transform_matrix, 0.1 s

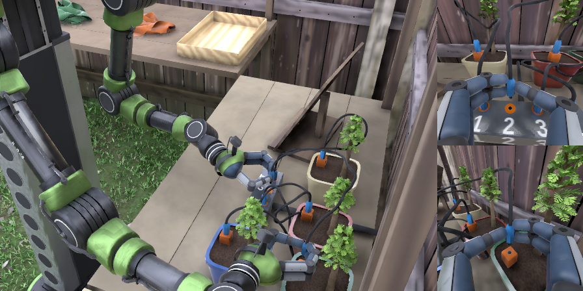R 721 -63 162, 53 84 -9, 85 -52 11, 8, tips 0 -13 128, 12 12 131, -12 12 131. L 544 171 90, 97 23 -12, 22 -97 -9, 8, tips 0 14 129, 12 -12 130, -12 -11 130. Base. Camera 857 -637 831, -41 69 -60, 86 51 0
right matrix: -0.047 0.848 0.529 0.721 0.139 -0.518 0.844 -0.063 0.989 0.113 -0.094 0.162; gripper: 0.008; thumb: 0.000 -0.013 0.128; index: 0.012 0.012 0.131; middle: -0.012 0.012 0.131
left matrix: 0.136 0.216 0.967 0.544 -0.059 -0.972 0.226 0.171 0.989 -0.088 -0.119 0.090; gripper: 0.008; thumb: 0.000 0.014 0.129; index: 0.012 -0.012 0.130; middle: -0.012 -0.011 0.130
base: 0.000 0.000 0.000

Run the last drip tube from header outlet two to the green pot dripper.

right matrix: -0.047 0.848 0.528 0.721 0.139 -0.518 0.844 -0.063 0.989 0.113 -0.094 0.162; gripper: 0.000; thumb: 0.000 -0.005 0.123; index: 0.012 0.005 0.127; middle: -0.012 0.003 0.127
left matrix: 0.136 0.216 0.967 0.544 -0.060 -0.972 0.226 0.171 0.989 -0.089 -0.119 0.090; gripper: 0.000; thumb: 0.000 0.006 0.125; index: 0.012 -0.005 0.126; middle: -0.012 -0.003 0.126
